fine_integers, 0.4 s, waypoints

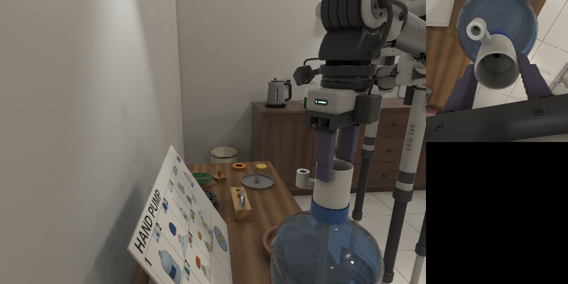R 758 351 333, 0 0 -100, -99 -17 0, 51. Base. Camera 1105 607 504, -45 -84 -31, -88 48 -2
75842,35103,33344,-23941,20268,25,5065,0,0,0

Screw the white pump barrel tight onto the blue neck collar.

75885,35102,33275,-15490,27435,-60,4278,5,-17,2
